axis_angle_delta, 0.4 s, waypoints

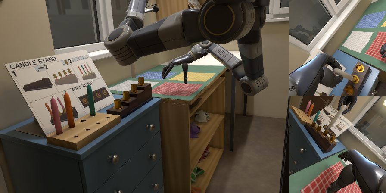R 437 -331 841, 27 14 -95, 84 45 31, 96, tips 15 -12 123, 21 106 124, 4 106 125, -13 107 122, -28 104 102. L 552 -115 1012, 0 1 -100, -91 42 0, 13, tips 15 -32 124, 23 -60 126, 7 -58 125, -10 -43 56, -22 -42 51. Base. Camera -28 791 1121, 48 -83 -29, -87 -48 -8

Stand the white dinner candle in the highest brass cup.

right position: 0.0 0.0 0.0
left position: 0.0 -5.7 0.0; rotation: -0.71 -0.71 0.00 0.2; gripper: 0.1; thumb: 0.2 -1.7 -0.6; index: -0.2 1.0 -0.3; middle: 0.0 0.6 -0.3; ring: 0.0 0.1 0.0; little: 0.0 0.0 0.0
base: 0.0 0.0 0.0
